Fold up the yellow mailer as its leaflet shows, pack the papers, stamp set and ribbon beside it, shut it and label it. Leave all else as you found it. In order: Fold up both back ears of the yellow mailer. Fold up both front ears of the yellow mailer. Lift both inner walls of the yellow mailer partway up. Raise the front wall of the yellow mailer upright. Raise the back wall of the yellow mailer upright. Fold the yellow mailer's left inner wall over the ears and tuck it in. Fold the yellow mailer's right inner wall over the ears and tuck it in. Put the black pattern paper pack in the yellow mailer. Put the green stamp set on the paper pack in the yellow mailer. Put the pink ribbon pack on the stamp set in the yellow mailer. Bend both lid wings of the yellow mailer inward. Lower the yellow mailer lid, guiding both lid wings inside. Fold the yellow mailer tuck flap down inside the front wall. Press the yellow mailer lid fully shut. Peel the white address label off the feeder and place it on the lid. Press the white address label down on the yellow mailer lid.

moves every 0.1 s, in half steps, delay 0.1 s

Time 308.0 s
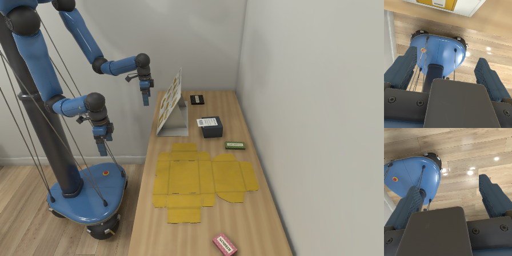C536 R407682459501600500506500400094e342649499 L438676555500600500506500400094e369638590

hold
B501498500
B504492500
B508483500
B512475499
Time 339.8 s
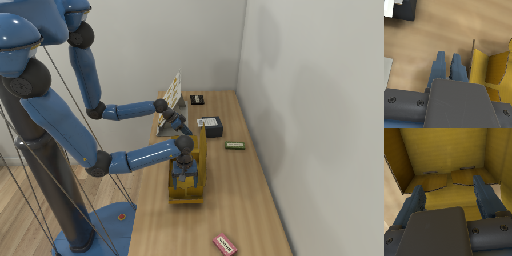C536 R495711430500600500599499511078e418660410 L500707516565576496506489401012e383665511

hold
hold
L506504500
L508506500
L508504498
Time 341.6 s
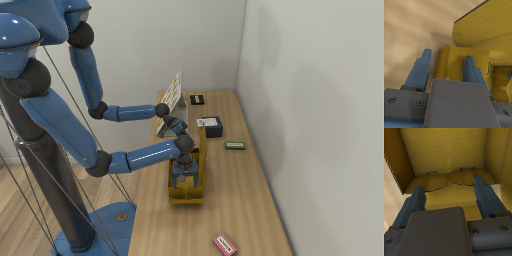C536 R495711430500600500599500511078e418660410 L503705490566569470505456410052e385665511

L499538462508502502496
L500534480514500502500
L502526494518500502500
L502522500520502502500
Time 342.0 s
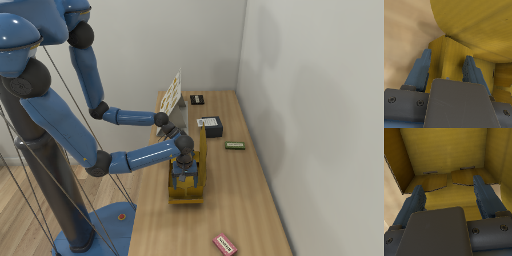C536 R495711430500600500599500511078e418660410 L503711482566571474505461408049e386665511

L502522502522502504489
L502526504528500504500
L502530508536500504497
L504534506538500503500
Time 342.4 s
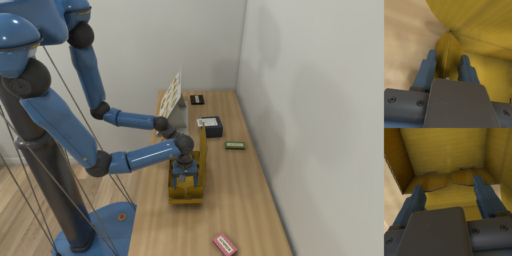C536 R495711430500600500599500511078e418660410 L503716483565575488505480402035e388665511

L506534504534500502500
L506522502522500502500
L504510502508500502465
L502504508
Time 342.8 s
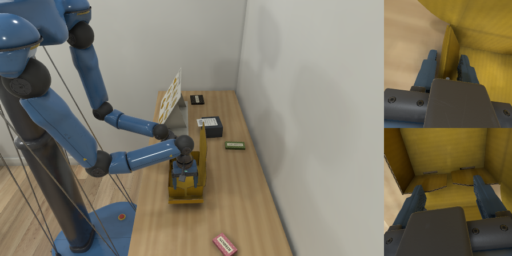C536 R495711430500600501599500511078e418660410 L503721483564577503505500400030e392664509

L502502514
L502502510
L504500508
L504500508
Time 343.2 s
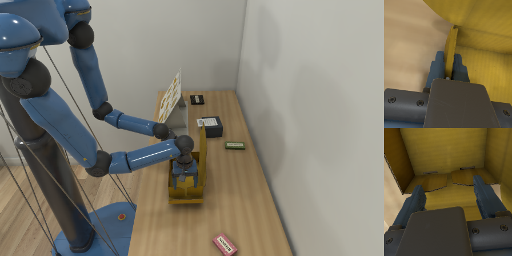C536 R495711430500600501599500511078e418660410 L503721484564577502504499400015e391664509

hold
hold
hold
L502514506500500500504
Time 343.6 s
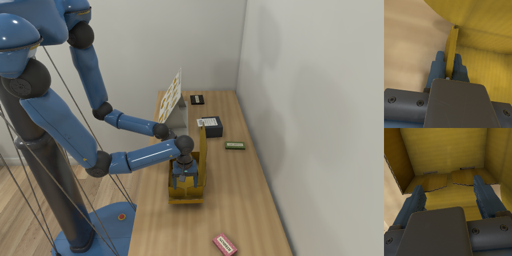C536 R495711430500600501599500511078e418660410 L503721485564577503505500400014e391664509

L502526506
L502536506
R498516500 L502544508
R498492500 L502544506
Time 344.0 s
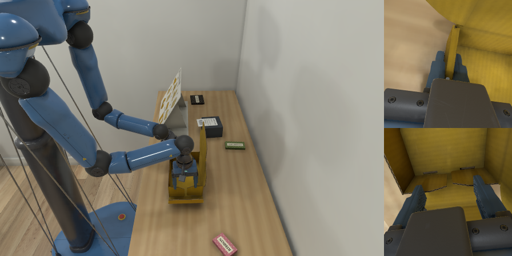C536 R495711430501600501599499511078e419660411 L503722485564577503505500400014e392664509

R500466498 L502540506500500500508
R506458492504510498500 L502538506
R508464484510524494493 L504538506
R510474476514536492500 L504538506
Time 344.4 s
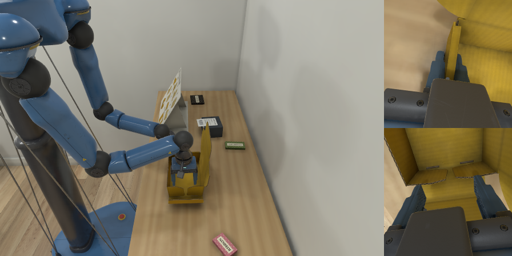C536 R495704428501600503600499505079e418660410 L503723485562579503505500400014e393664509

R514478470518544490500 L504534506502500494504
R516482466520548490493 L504524506
R514484464520548490500 L504512506
R514484464520548488493 L506508506
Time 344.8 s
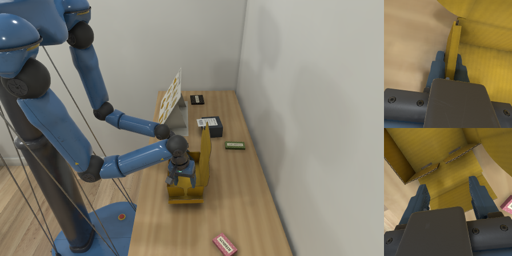C536 R496698421513598514595492471065e413662406 L503723485561579503505500400014e393664509

R511484462520548486500 L506508504500500492500
R507490460520548488493
R509496460520548488500
R511502458520548488493
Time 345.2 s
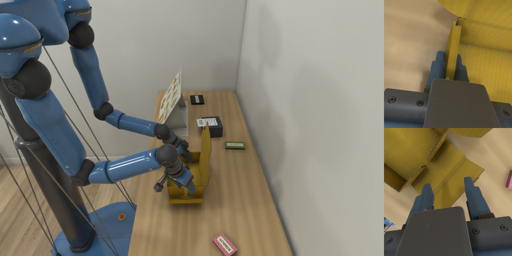C536 R498695412529593522577491437051e406663403 L503723485561579503505500400014e393664509

R511508458520548488500
R509514460520550488493
R509518460520550488500
R511520462520548486493
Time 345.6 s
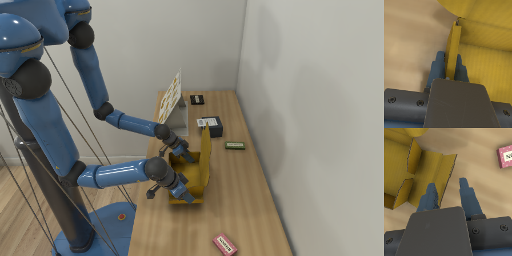C536 R500697403546586522547497412037e397664403 L503723485561579503505500400014e393664509

R515524462518548488500
R518526468518546488493
R522528476516540488500
R528534488510526494493
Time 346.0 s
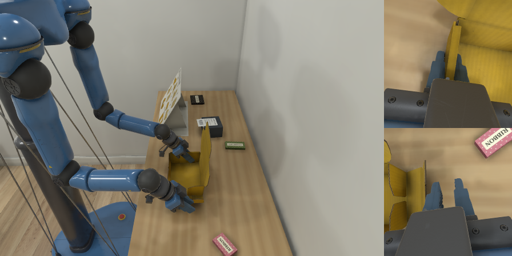C536 R503702395561578515514508401023e390665403 L503723485561579503505500400014e393664509

R532536496504512498500
R522524500500504498497
R508508502500500500500
R502500502
